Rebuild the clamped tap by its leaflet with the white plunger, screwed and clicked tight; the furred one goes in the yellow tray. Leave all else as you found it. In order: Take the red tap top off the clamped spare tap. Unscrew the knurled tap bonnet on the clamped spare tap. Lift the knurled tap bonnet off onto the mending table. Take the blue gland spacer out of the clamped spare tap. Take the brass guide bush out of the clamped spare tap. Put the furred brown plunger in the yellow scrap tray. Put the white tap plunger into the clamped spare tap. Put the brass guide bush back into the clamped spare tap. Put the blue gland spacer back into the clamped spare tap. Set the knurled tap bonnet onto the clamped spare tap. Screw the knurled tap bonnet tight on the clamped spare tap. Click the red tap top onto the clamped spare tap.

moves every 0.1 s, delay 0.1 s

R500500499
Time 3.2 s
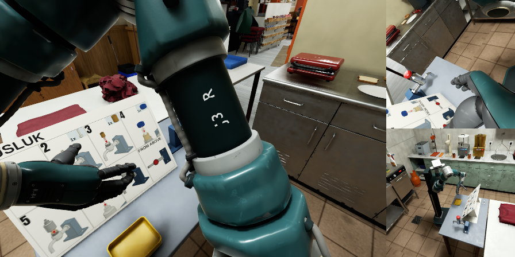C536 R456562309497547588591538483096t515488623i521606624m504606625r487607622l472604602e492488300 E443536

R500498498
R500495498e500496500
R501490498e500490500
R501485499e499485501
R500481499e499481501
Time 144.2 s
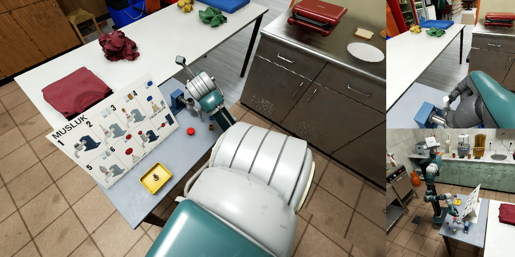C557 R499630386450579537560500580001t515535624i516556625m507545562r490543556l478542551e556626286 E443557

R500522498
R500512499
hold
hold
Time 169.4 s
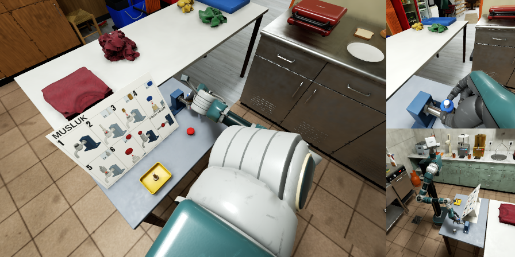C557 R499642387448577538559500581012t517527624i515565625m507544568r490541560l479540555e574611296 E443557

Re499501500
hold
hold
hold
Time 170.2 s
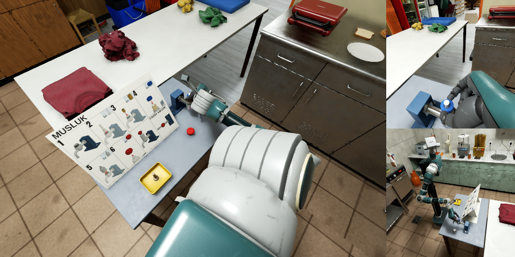C557 R499642386448577537559500581012t516527624i515565625m507544568r490541560l479540555e572614293 E443557

Re470528475
R499499499501500500500e466527476
Re463525477
R500499500e461522479
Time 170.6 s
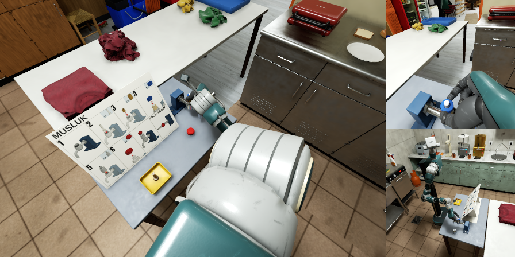C557 R499642386448577538559500581012t516527624i515565625m507544568r490541560l479540555e562623285 E443557

Re459519482
Re458516484
Re470510489
hold
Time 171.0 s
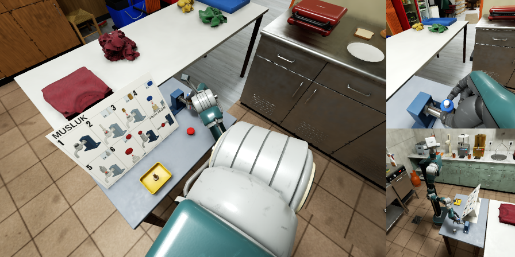C557 R499642387448577537558500581012t516528624i515565625m507544568r490541560l479540555e542632275 E443557

hold
hold
hold
Rt499504499
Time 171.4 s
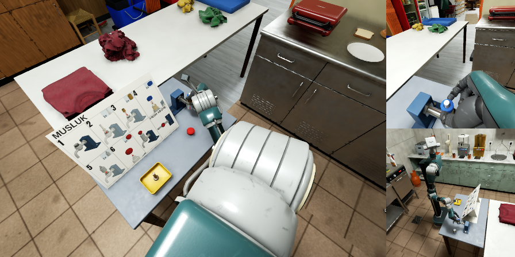C557 R499642387448577538558500581012t516527624i515565625m507544568r490541560l479540555e542632275 E443557

Rt500501500i500498500
Rt500499500i500501500
Ri500501500
Rt500498500i500502500
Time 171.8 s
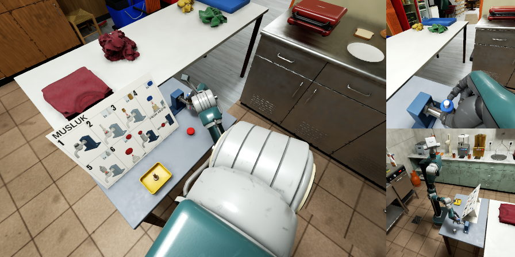C557 R499642387448577538559500581014t516526625i515566625m507544568r490541560l479540555e542632275 E443557

Rt500498500i500503500
Rt500495500i500505500m500500501r500500501l500500501
Rt500493500i500507500m500500502r500500502l500500502
Ri500506500m500501503l500499503
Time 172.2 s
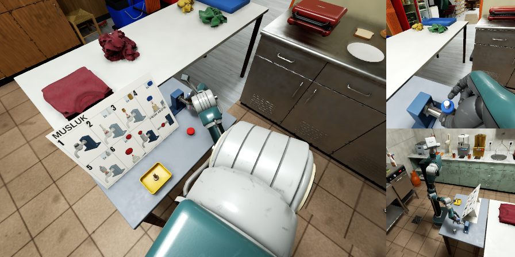C557 R499642387448577538559500581021t516522625i515571625m507544569r490541561l478540556e542632275 E443557

Rm499500505r500500502
Rr500500502l501499502
Rr500500502l501500502
R501498498m500500501r500500502
R508492493e518495500
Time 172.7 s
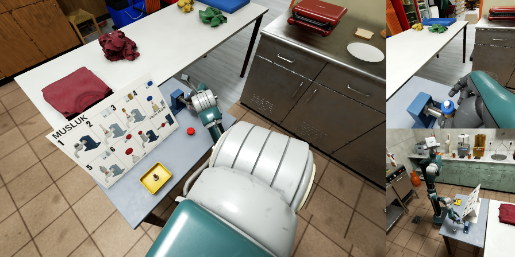C557 R499642387448577538559500581026t516518625i515575625m506544573r490541564l479539559e542632275 E443557

R516486487m500500501r500499501e531491499
R520484487500496497500r500499501
R519488491499492494500e527490501
R513496500499488492500e525489508
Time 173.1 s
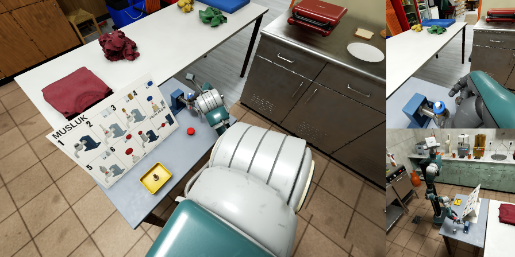C557 R506637383449578536556498583026t516518625i515575625m506544574r490540566l479539559e554628275 E443557

R507504507499485490500t499500500e527486516
R504508510499483489500
R503509510499483489500
R503508510499484489500
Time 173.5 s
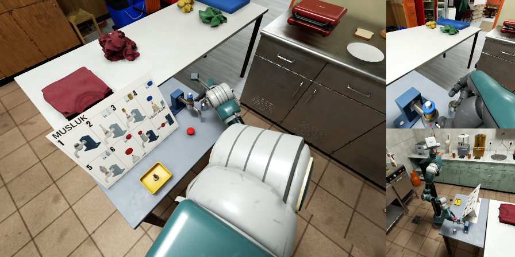C557 R509638385453585525538493592026t515518625i515575625m506544574r490540566l479539559e563624280 E443557

R503508510499484489500
R503508510500484489500
R504509510500484489500
R504509509499484488500
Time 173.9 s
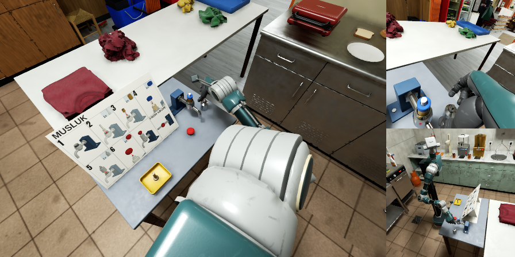C557 R511643390464592513511490599026t515518625i515575625m506544574r490540566l479539559e573613292 E443557

R503508509499484488500
R503508509499484489500
R503509509499484489500
R503509509499484489500
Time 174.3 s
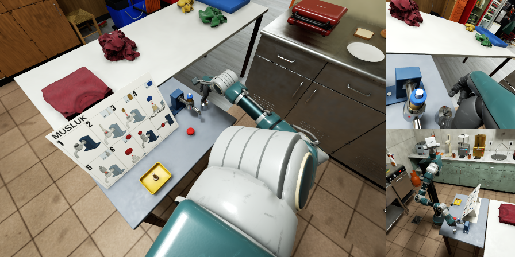C557 R513647394479598505485492599026t515518625i515575625m506544574r490540566l479539559e578604302 E443557

R502508509499484489500
R503507508500485490500
R502507507500487492500
R502506505500490493500
